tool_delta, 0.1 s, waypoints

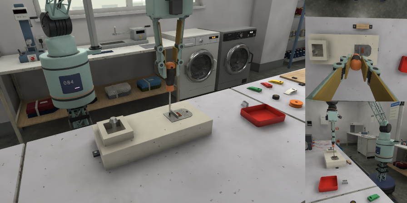R 45 210 653, 0 100 0, 95 0 31, 31. Camera 461, -2 45 89, 100 5 0

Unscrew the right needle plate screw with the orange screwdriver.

R499498499500500557470
